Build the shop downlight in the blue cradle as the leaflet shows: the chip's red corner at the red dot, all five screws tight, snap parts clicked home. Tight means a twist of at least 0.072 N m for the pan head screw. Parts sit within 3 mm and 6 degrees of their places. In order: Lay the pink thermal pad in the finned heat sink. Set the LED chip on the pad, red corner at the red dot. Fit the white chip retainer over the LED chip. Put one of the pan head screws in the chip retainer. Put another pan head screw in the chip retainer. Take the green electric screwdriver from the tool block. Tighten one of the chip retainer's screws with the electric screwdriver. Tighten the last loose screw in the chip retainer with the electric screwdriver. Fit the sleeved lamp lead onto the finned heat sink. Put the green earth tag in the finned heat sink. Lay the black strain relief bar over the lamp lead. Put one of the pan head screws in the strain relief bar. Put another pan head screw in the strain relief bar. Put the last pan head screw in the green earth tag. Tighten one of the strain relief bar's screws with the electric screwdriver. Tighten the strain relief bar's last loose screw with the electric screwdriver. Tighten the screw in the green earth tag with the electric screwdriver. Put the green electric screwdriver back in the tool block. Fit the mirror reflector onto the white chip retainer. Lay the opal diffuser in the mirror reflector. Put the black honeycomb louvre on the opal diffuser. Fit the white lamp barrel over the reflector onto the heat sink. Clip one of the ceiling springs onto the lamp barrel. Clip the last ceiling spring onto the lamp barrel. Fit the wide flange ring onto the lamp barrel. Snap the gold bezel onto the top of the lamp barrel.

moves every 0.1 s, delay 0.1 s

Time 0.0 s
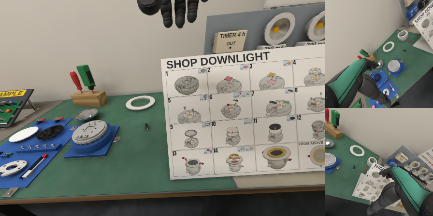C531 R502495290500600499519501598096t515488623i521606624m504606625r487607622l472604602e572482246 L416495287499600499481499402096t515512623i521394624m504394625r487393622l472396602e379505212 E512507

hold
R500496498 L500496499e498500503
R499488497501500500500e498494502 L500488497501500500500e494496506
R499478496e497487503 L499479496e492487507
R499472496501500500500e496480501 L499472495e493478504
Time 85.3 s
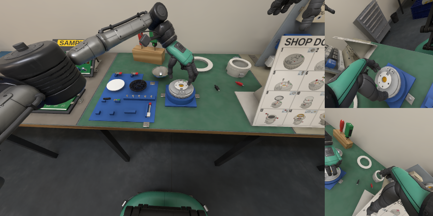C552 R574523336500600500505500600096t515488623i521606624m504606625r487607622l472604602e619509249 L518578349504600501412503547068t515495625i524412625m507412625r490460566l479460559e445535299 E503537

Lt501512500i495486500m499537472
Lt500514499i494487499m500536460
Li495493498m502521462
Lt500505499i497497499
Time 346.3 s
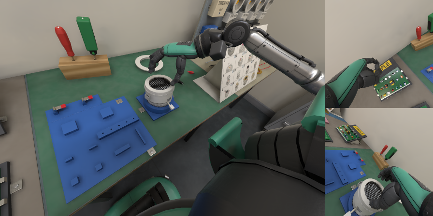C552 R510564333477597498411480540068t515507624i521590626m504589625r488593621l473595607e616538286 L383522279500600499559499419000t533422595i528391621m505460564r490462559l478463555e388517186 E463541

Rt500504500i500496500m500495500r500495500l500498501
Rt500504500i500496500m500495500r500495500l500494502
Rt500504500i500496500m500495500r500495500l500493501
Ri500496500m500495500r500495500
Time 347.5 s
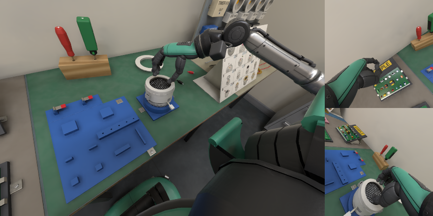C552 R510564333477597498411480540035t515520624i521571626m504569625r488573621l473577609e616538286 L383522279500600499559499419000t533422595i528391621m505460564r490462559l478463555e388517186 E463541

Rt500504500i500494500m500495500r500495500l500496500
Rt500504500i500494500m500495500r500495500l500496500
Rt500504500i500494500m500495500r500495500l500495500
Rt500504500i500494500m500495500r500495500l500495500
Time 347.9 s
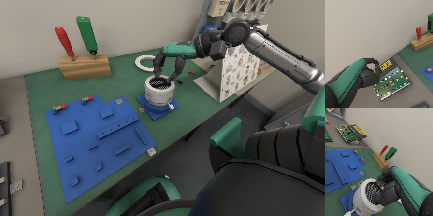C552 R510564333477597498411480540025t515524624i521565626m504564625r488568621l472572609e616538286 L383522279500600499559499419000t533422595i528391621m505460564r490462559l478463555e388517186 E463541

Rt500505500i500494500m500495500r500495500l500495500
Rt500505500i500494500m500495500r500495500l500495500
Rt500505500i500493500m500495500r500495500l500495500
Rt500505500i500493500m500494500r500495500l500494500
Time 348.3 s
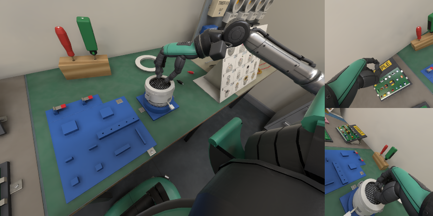C552 R510564333477597498411480540013t515530624i521557626m504557626r488561622l472566609e616538286 L383522279500600499559499419000t533422595i528391621m505460564r490462559l478463555e388517186 E463541

Rt500505500m500495500r500495500l500494500
Rt499505500r500495500l500494500
Rt499498500i500509500m500508500r500505500l500503500
Rt500491500i500514501m500513500r500510500l500510500
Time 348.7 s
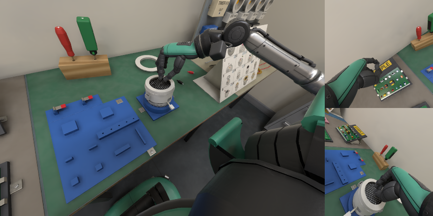C552 R510564333477597498411480540000t515536625i521551626m504551626r488554622l472558609e616538286 L383522279500600499559499419000t533422595i528391621m505460564r490462559l478463555e388517186 E463541

Rt500485500i500517500m500518500r500516500l501514500
Rt500482500i500518500m500518500r500516500l500515500
Rt500482500i500517499m500518500r500517500l500516500
Rt500482500i500520499m500518500r500519500l500518499
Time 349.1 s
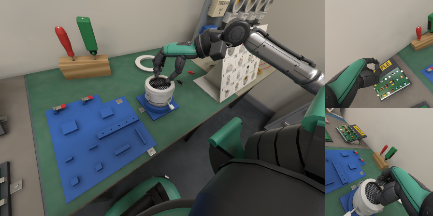C552 R510564333477597498411480540033t515522625i521569626m504570626r488570622l472573610e616538286 L383522279500600499559499419000t533422595i528391621m505460564r490462559l478463555e388517186 E463541

Rt500483500i500520500m500514501r500515501l500517497
Rt500486500i500519500m500518500r500514500l500515495
Rt501487500i500517499m500517500r500518499l500513494
Rt501485496i500516495m500516497r500518497l501510495
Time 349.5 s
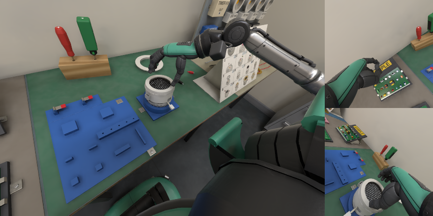C552 R510564333477597498411480540078t515500625i521595626m504591626r488591622l472595607e616538286 L383522279500600499559499419000t533422595i528391621m505460564r490462559l478463555e388517186 E463541

Rt500490497i500502499m500503499r500504499l500504498
R500501500500497499500t500495499i500501500m500504500r500503500l500502499
R499502501500494498500t499494498i500505498m500508498r500507498l499506496
R499504502500490495500t500491495i500510494m500513494r500513495l500507495
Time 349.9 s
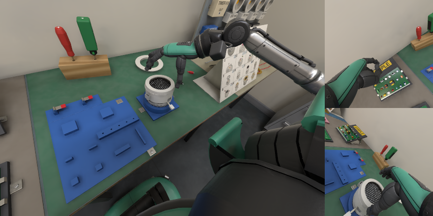C552 R510564333478598498410481538096t515486622i521606624m504605625r488606621l472604602e616537287 L383522279500600499559499419000t533422595i528391621m505460564r490462559l478463555e388517186 E463541

R499505503499486494500i500508495
R498506503499485493500l500504497
R498506503500486494500r500501499
R499504502500489495500l500504497
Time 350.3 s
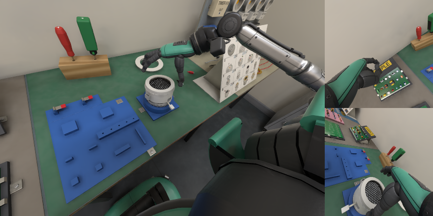C552 R510566334487599494403489521096t515478617i521616619m504617619r488617616l473609599e612535295 L383522279500600499559499419000t533422595i528391621m505460564r490462559l478463555e388517186 E463541

R500502501500493497500l499504497
R500501500500497498500
R500500500
hold
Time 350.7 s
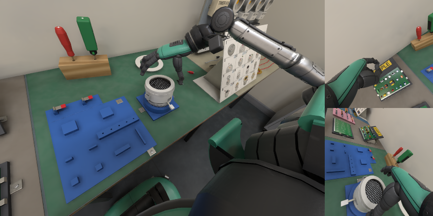C552 R510567334492599493401493512096t515478617i521616618m504617619r488617616l472613596e611534297 L383522279500600499559499419000t533422595i528391621m505460564r490462559l478463555e388517186 E463541

hold
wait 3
R500506500
R500513500
R500517499
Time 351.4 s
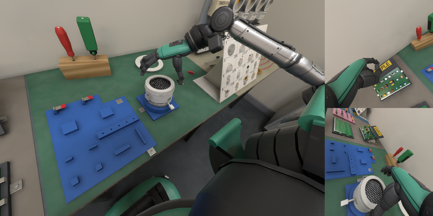C552 R510568334492599493401493512096t515478617i521616618m504617619r488617616l471613596e610534297 L383522279500600499559499419000t533422595i528391621m505460564r490462559l478463555e388517186 E463541

R500517499
R500515500
R500513500
R500509500
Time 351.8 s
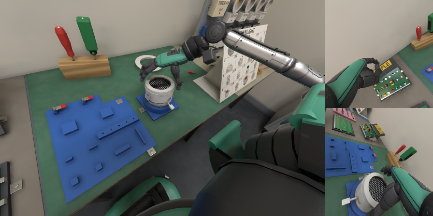C552 R510575334492599493401493512096t515478617i521616618m504617619r488617616l471613596e611534296 L383522279500600499559499419000t533422595i528391621m505460564r490462559l478463555e388517186 E463541

R500505500
hold
hold
hold
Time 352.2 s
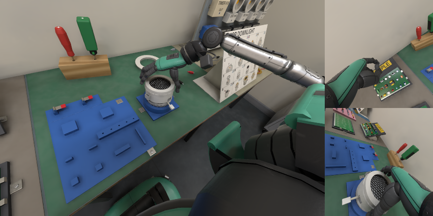C552 R510577334492599493401493512096t515478617i521616618m504617619r488617616l471613596e611534296 L383522279500600499559499419000t533422595i528391621m505460564r490462559l478463555e388517186 E463541

Rt500504503i500494504m500495503r500495503l500495504
hold
Rt500504502i500493504m500495503r500495503
Rm500495503r500496502l500497502
Rt500506502i500494502m500500499r500494503l500495503
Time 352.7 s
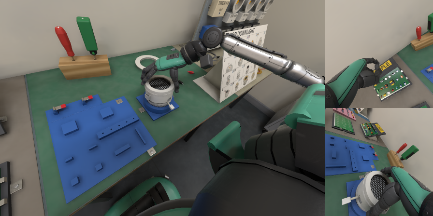C552 R510577334492599493401493512096t515481620i521612622m504611622r488611619l471609599e611534296 L383522279500600499559499419000t533422595i528391621m505460564r490462559l478463555e388517186 E463541

Rt500509503i500492503m500500499
Rt500512504i500492503m500500499
hold
Ri499490503m500499500r500499500
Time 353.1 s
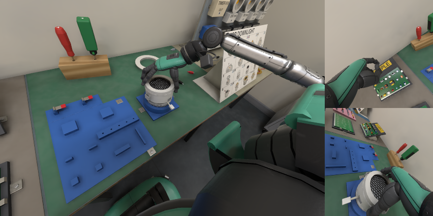C552 R510577334492599493401493512096t515485621i522611622m504611622r488606622l471604602e611534296 L383522279500600499559499419000t533422595i528391621m505460564r490462559l478463555e388517186 E463541

hold
Rr500498500
hold
hold
Rt500507502i499491504m500498501r500497501
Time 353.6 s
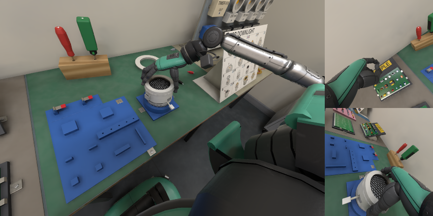C552 R510577334492599493401493512096t515486622i521611622m504611622r488606621l471604602e611534296 L383522279500600499559499419000t533422595i528391621m505460564r490462559l478463555e388517186 E463541

hold
Ri499488504r500496501
hold
Ri499490503
R501499500500501500500
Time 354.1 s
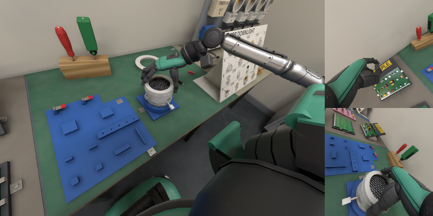C552 R510577334492599493401492512096t516485621i521611622m504610622r487605621l471604602e611534296 L383522279500600499559499419000t533422595i528391621m505460564r490462559l478463555e388517186 E463541

R501497500500502501500
R501497499501504502500t498507501i499490503
R502497498501506503500
R502497497501507504500
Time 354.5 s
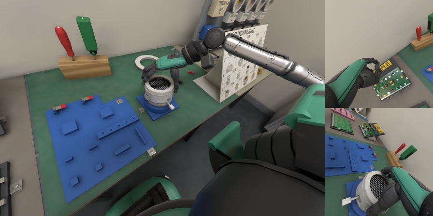C552 R510577334490599494402491515096t516486622i521611622m504610622r487605622l471604602e612535295 L383522279500600499559499419000t533422595i528391621m505460564r490462559l478463555e388517186 E463541

R502497497501507504500
R502497498502506503500e506506490
R502498499502504502500
R501498499501502502500
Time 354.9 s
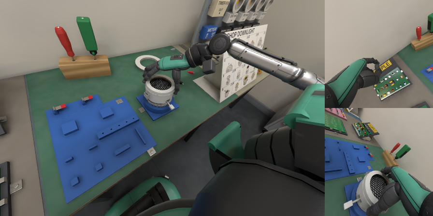C552 R511576333485599497404486524096t515487622i521611622m504610622r487605622l471604602e614536290 L383522279500600499559499419000t533422595i528391621m505460564r490462559l478463555e388517186 E463541

R500499499500501501500
hold
hold
hold
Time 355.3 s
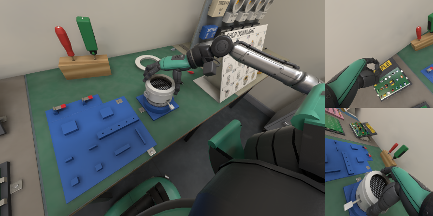C552 R511575333483599498405484526096t515487622i521611622m504610622r487605622l471604602e615537288 L383522279500600499559499419000t533422595i528391621m505460564r490462559l478463555e388517186 E463541

hold
Rt498505501i499490504r502497501
hold
hold
hold
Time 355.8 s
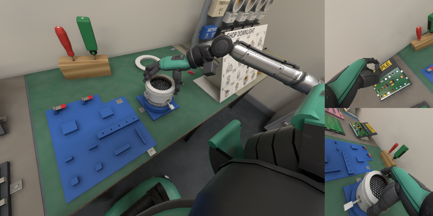C552 R511575333483599498405484526096t515487622i521611622m504610622r488605622l471604602e615537288 L383522279500600499559499419000t533422595i528391621m505460564r490462559l478463555e388517186 E463541

R501501500501500500500
R501503501502500500500
R501504500502500500500
R500504500
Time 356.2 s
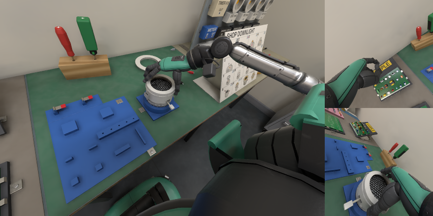C552 R511577333483599500405484526096t515486622i521611622m504610622r488605622l471604602e615537288 L383522279500600499559499419000t533422595i528391621m505460564r490462559l478463555e388517186 E463541

R500504500
R500504500
hold
hold
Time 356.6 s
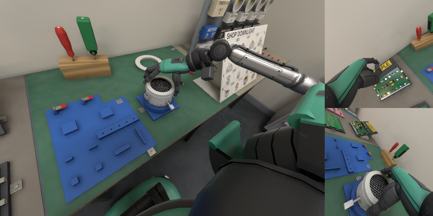C552 R511578334483599500405484525096t515486622i521611622m504610622r488605622l471604602e615537288 L383522279500600499559499419000t533422595i528391621m505460564r490462559l478463555e388517186 E463541

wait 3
Rt500503501i499495502r500498501
Rt501500500i500499500m500500501r500500501
R500501500t500499499i500501499m500501499r500501500l500501499
Rt500499499i500501499m500502499r500501499l500502499
Rt499498499i500502499m500503498r500502499l500503498
Rt500497499i500503499m500503498r500503498l500503498
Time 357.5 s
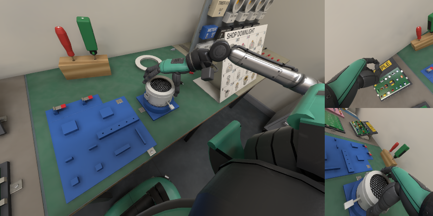C552 R511578334483599500405484525096t515485621i521613621m504611622r488607622l471605602e615537288 L383522279500600499559499419000t533422595i528391621m505460564r490462559l478463555e388517186 E463541

Rt497494497i500506496m500505497r500510494l500507495
Ri500503497m500503498l500507495
Rt498496498i500501498m500502499r500507496
Rm500501500l501502498
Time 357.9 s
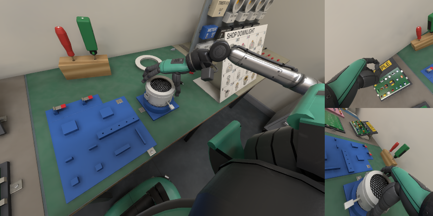C552 R511578333483599500405484525096t513479618i521618618m504616619r488615616l471612597e615537288 L383522279500600499559499419000t533422595i528391621m505460564r490462559l478463555e388517186 E463541

hold
Rl500501499
Rt501499500
Rt502499499
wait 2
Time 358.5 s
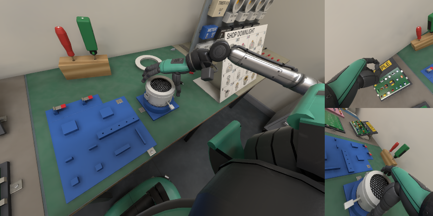C552 R511578334483599500405484525096t514476617i521617617m504617619r488618615l472614595e615537288 L383522279500600499559499419000t533422595i528391621m505460564r490462559l478463555e388517186 E463541

Rt501500500
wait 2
R500492499
R500483499t500502501i500497502m500497502r500497502l500498502
R500478500500500499500t500509505i500491505m500491505r500491505l500492506
R500480501500500497500t500512506i500488507m500487506r500488506l500489508
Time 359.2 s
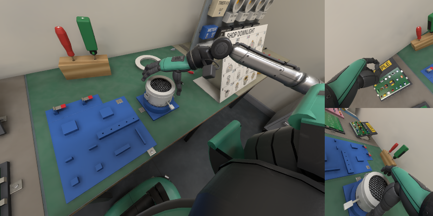C552 R511574333483599500405484525096t515477617i521616618m504616620r488616616l472613596e615537288 L383522279500600499559499419000t533422595i528391621m505460564r490462559l478463555e388517186 E463541

R498488502500500492500t500510505i500488506m500488504r500488504l500490507
R497495502499501489500t500506503i500488503m500489502r500489502l501491505
R496499502499501489500t500508502i500489501m500494500r500494501l501492504
R498500502499500492500t500510501i500495500m500495500r500495500
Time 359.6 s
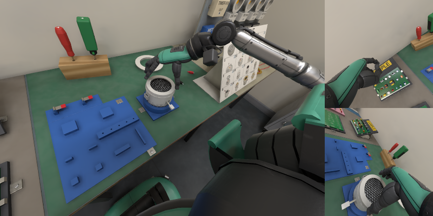C552 R511570334492600500404493526096t515488623i521602625m504602625r488602621l472602604e613535293 L383522279500600499559499419000t533422595i528391621m505460564r490462559l478463555e388517186 E463541

Rt500507501i500497500m500495500r500495500l500498501
R500499500500500498500i500499500
R500499500m500498500
Rt500500499
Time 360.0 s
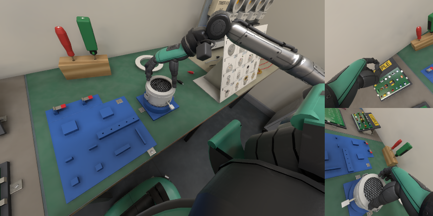C552 R510570334500600499403500526082t515498626i521595625m504595625r488596622l472597606e610533297 L383522279500600499559499419000t533422595i528391621m505460564r490462559l478463555e388517186 E463541

Ri500499500m500499500
Rt500505501i500496501m500498500
Rt500501500i500499500m500499500
R500502500i500501500m500501500l500499501
R500506500
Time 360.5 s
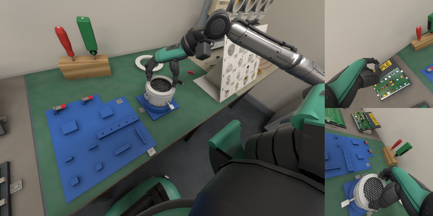C552 R510570335500600499403501526078t515500625i521593626m504594625r488595622l472597606e610533298 L383522279500600499559499419000t533422595i528391621m505460564r490462559l478463555e388517186 E463541

R500510500l500499500
R501511500
R501513499
R501517500
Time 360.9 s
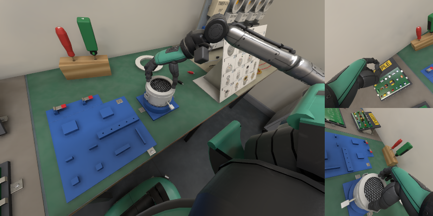C552 R510572335500600500403500526081t515498624i521595625m504594624r488595622l473592608e610534298 L383522279500600500559500419000t533422595i528391621m505460564r490462559l478463555e388517187 E463541

R501518500t500501500
Rm500502502
Rt501503500
hold
Rt501504501i500501500
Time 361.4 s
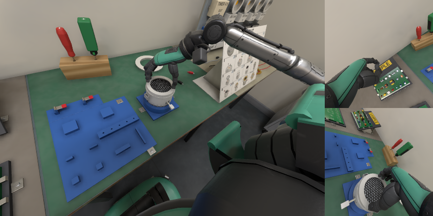C552 R510572335500600501403500526082t514497624i521595626m504593624r488595622l473592608e610534298 L383522279500600500559500419000t533422595i528391621m505460564r490462559l478463555e388517187 E463541

R502516500m500503503
R502509500t501505501
R502502500m500504503
R502496500
R501491500
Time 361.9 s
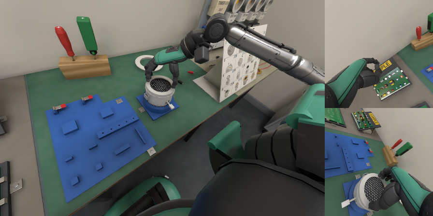C552 R510571335500600500403500526081t515500624i521595626m504596626r488595622l473592608e610533297 L383522279500600499559499419000t533422595i528391621m505460564r490462559l478463555e388517186 E463541

R500491500t500499500
Rt500498500m500499499
Rm500498499
Rm500498499
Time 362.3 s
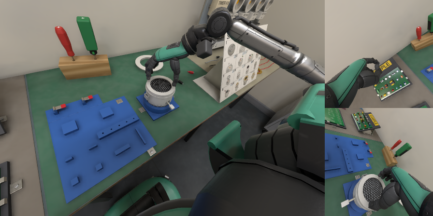C552 R510569335500600499403500526081t515500625i521595626m504596626r488595622l473592608e610533298 L383521279500600500559499419000t533422595i528391621m505460564r490462559l478463555e388517187 E463541

Rt500499500m500499499
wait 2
R500489500
R498477502500502500500
R493465509500507500500
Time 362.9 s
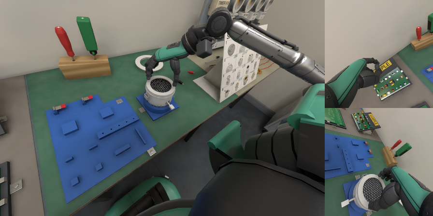C552 R510568335500600499403501526082t515499625i521595626m504595625r488595622l473592608e610533298 L383522279500600499559499419000t533422595i528391621m505460564r490462559l478463555e388517186 E463541

R489461514500512500500
R485460519500516500500
R484462520500518500500
R483462521500518500500
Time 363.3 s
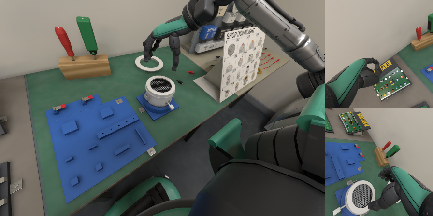C552 R507553340500600499408501540082t515498625i521595626m504595625r488595622l473592608e605530305 L383522279500600499559499419000t533422595i528391621m505460564r490462559l478463555e388517186 E463541

R483462521501518500500e473483522
R483463521501518500500e472479520
R484463521501518500500e472478518
R484465520500518500500e470479517
